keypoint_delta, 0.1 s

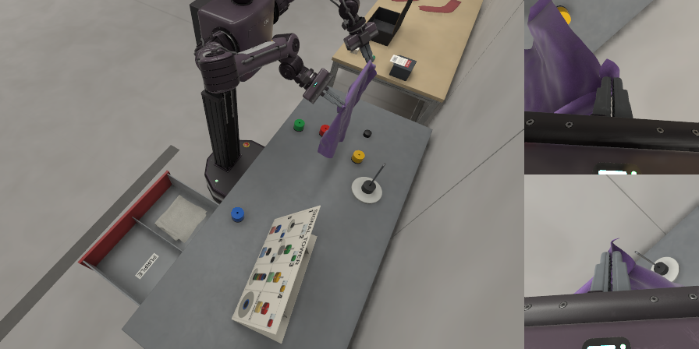R 285 679 719, 82 31 -48, -55 68 -49, 2. L 437 683 965, 55 77 -34, 83 -45 32, 2. Base. Camera 1937, 2 85 53, 100 -3 0

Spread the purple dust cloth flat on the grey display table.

R500500499502498500497504496 L501500501504498503497502500 B495447502
